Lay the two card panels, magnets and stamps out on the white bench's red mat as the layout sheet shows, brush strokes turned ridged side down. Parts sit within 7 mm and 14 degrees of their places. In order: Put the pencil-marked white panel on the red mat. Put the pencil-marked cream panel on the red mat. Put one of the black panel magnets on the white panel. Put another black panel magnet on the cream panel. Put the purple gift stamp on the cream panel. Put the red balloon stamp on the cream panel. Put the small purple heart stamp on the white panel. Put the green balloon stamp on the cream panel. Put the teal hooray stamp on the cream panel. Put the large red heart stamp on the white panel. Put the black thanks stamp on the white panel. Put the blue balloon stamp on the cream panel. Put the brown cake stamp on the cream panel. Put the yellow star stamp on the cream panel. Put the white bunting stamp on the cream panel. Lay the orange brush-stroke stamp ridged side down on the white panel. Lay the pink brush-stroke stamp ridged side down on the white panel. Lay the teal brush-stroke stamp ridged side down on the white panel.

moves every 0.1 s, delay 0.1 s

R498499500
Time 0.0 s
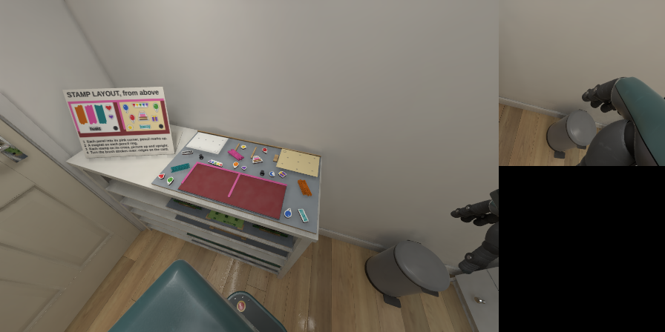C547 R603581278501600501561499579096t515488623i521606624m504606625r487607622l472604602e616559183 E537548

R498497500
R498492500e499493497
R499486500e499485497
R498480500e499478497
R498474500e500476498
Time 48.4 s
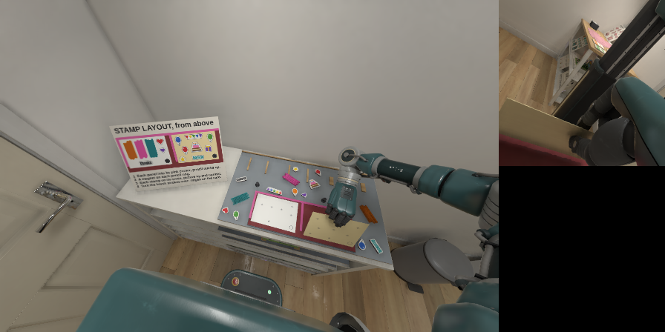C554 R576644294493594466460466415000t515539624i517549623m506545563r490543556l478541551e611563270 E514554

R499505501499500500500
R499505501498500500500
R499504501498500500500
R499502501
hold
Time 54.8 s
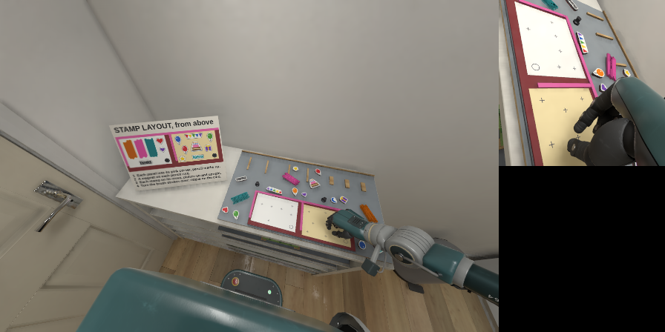C554 R574654291497600506442494581000t515535625i516558625m506544574r490540566l479539559e625558213 E514554

R491498501501499502500
R488496503502498503500
R485494505503498504500
R482493505504498505500
R479492506505498506500e499505502
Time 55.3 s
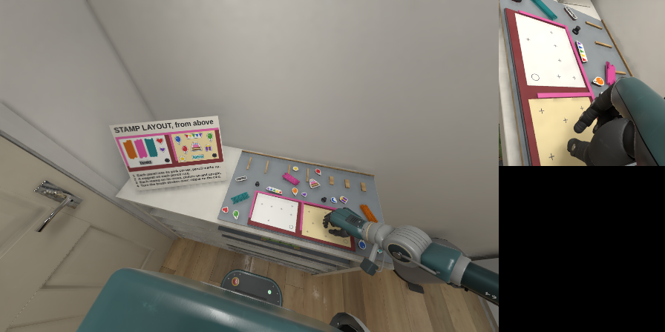C554 R570652293491599509441488580000t515535625i516558625m506544574r490540566l479539559e625559214 E514554

R476491507506498507500e499508502
R474490508507498508500e499507504
R473488510508499508500e500506506
R473486511508500509500
R472485511508501509500
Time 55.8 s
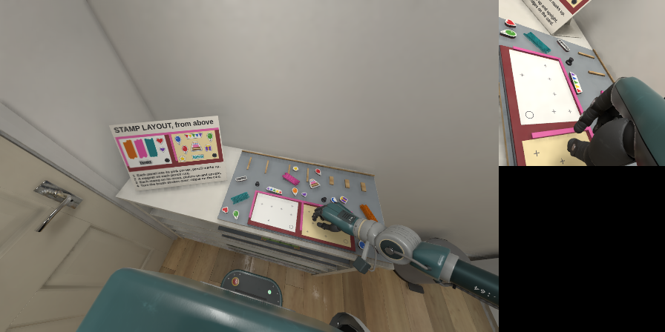C554 R558646298477595520442470576000t515535625i516558625m506544574r490540566l479539559e625562217 E514554

R473483513509503509500e498512503
R475483513509505509500e497517500
R478484513508507509500e497517499
R481483515508508509500e497517500
R485484515508510508500e497517498
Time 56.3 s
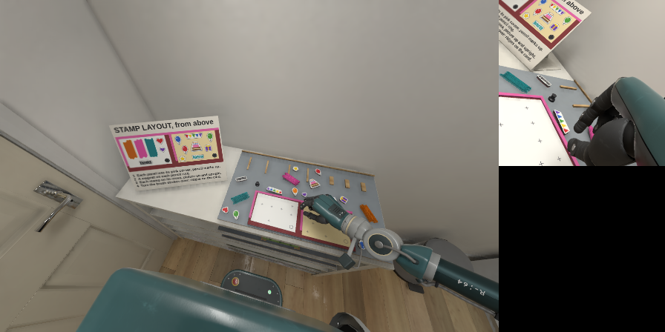C554 R546637306463585537456449574000t515535625i516558625m506544574r490540566l479539559e624570218 E514554

R491487514507512506500e496517497
R496490513505513505500e496517495
R501493511503514504500e495517492
R506497508501516503500e494517490
R510501505499517501500e494516488
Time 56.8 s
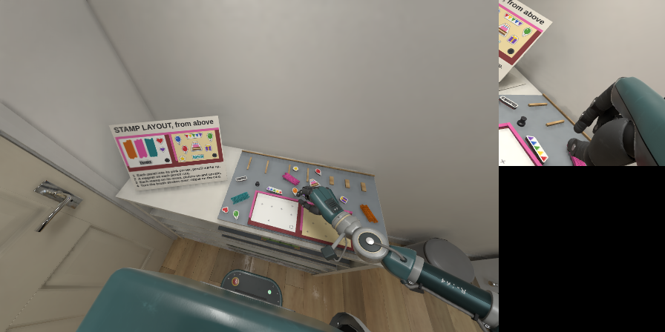C554 R546632313467578552480440577000t515535625i516558625m506544574r490540566l479539559e621579215 E514554

R513506502496517500500e493516486
R516510498494516499500e493514484
R518513493492515498500e492512483
R518516489490515497500e493511482
R518518485488514497500e492510481
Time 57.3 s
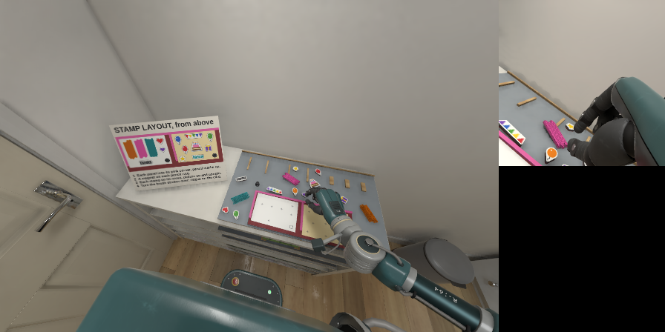C554 R555637312481584551501448586000t515535625i516558625m506544574r490540566l479539559e617586207 E514554

R518519481487512497500e492507480
R517519478486510496500e493504480
R516519475486509496500e493502482
R514518474486508497500e494501482
R512516474486506497500e494500483
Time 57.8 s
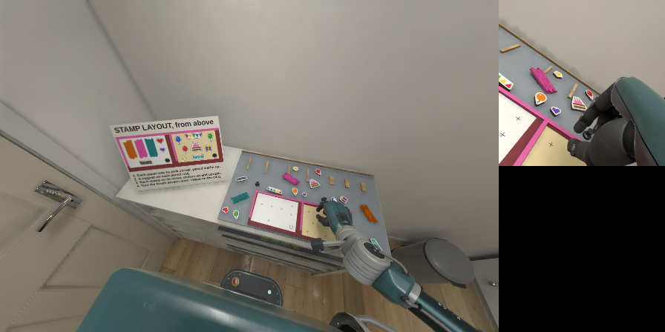C554 R566649299495596529518472594000t515535625i516558625m506544574r490540566l479539559e613589198 E514554

R510514474487505497500e494500484
R508513475488504498500e495498486
R506511477488503499500e496497488
R505508480490502499500e496497490
R503507483492501499500e497497491
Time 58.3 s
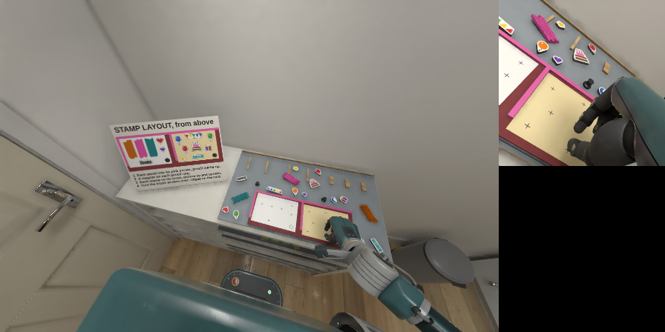C554 R571656286499600508524492597000t515535625i516558625m506544574r490540566l479539559e610589190 E514554

R502505486494501499500e498497493
R502503490495501499500e499498496
R500502494e500498498
Re501498499
R499500500
